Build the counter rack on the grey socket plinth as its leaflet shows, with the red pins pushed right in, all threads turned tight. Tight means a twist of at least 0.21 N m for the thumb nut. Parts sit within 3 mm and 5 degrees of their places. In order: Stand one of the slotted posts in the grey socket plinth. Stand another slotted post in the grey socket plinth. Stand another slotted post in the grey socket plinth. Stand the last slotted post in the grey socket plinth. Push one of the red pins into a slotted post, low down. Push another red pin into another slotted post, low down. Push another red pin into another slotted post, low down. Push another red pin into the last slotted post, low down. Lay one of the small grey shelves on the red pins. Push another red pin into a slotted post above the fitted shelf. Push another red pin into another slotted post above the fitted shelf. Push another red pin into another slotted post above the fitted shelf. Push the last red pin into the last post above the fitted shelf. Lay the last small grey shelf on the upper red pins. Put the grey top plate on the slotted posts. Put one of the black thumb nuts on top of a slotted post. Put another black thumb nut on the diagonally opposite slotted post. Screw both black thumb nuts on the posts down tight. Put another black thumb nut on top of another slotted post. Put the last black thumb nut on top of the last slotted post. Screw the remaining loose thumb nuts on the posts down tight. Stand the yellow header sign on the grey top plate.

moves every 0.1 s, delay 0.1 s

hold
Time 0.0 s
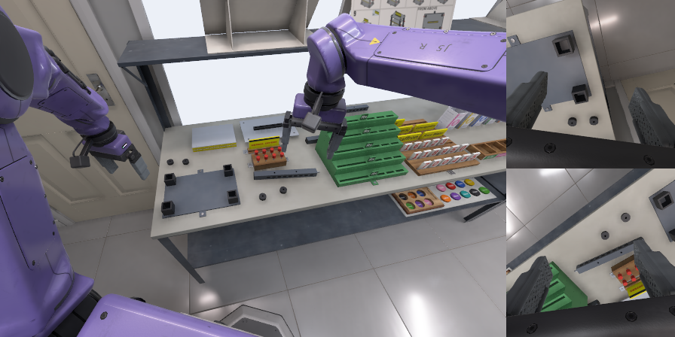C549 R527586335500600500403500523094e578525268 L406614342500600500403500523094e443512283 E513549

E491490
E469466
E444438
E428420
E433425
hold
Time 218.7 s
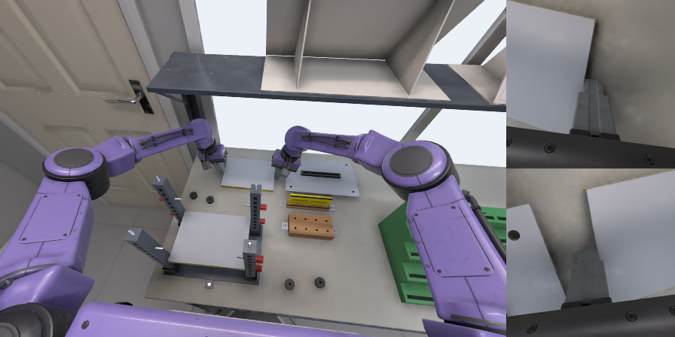C551 R519664367475597503404475512000e567570301 L465664374525597497404525512000e409582310 E506552

R498488500 L502487500
R498483500 L502483499
R498482499 L502482499
R498486499 L502487499
L502492499
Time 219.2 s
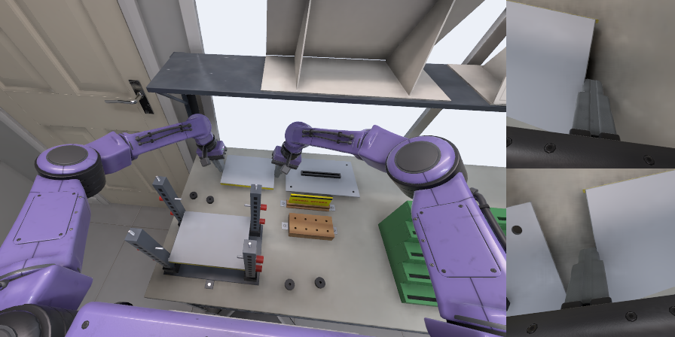C551 R518659367475597503404475512000e567567300 L465659374525597497404526512000e408580309 E506552

hold
hold
hold
R496488490 L500489488
R494477479500499501500e514474493 L497478477500499500500e475486488
R491466465e519459488 L494467462e463479480
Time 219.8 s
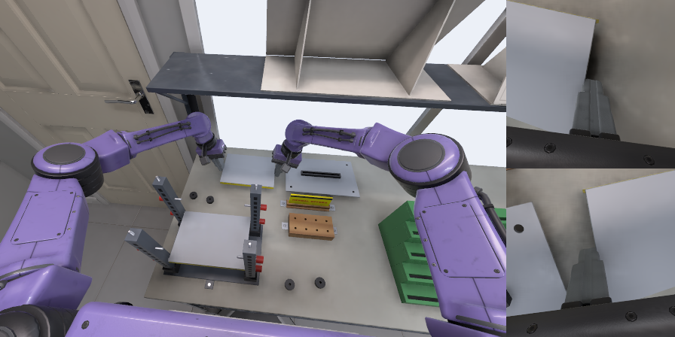C551 R518658367475597503404475512000e568565300 L465658373525597497404526512000e407578309 E506552

R489461455e520453483 L492461452500499499500e458477475
R488459449e517450479 L492459447e457477471
R488458448e514451476 L492458447e459479470
R488455451e512453474 L492456450
R488451456499499501500e510456473 L491452455
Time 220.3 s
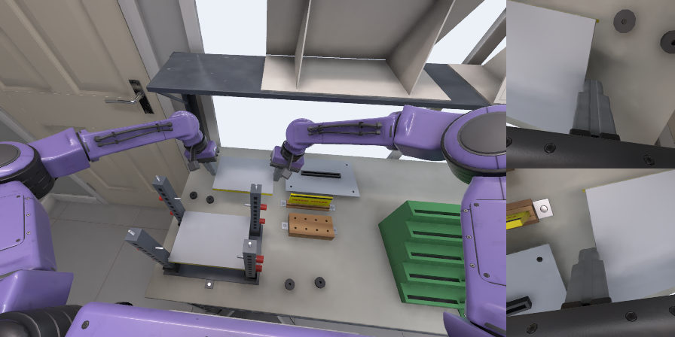C551 R515643350475597503404475511000e575547293 L462643356525597498404525511000e390569299 E506552

R487445466e508462474 L491446464499500499500
R487440475e506467475 L490441473
R486436486500499500500e503473478 L490437483499499500500
R486435494 L489436490499499500500
R484435498500498501500 L488435494
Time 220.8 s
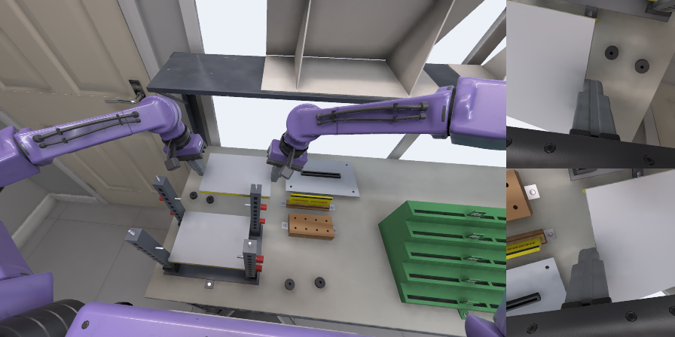C551 R510621337475597503404475510000e578531283 L457622342526597499404526510000e380562288 E506552

R483435497 L487436493499499499500
R480437490499499501500 L485438489
R480441484 L484442484e493488484
R482452480500501500500 L486452482500502499500e492494485
R486464480500502501500 L489464482
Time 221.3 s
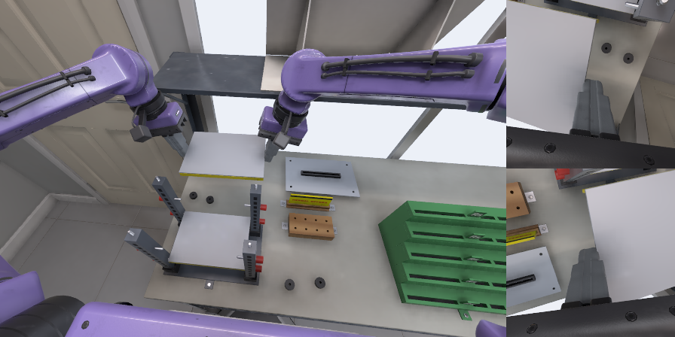C551 R504596334475597502403475508000e575522275 L451596339525597499404525508000e377554281 E506552

R491479486 L495479488
hold
L502497498499501500500
L502499499
hold
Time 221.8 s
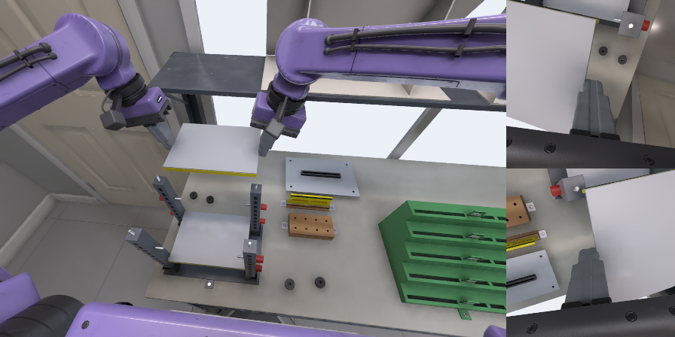C551 R501587329475597503404475510000e574518271 L447587335526597499404526510000e375554278 E506552

hold
hold
hold
B497500500
B487500500
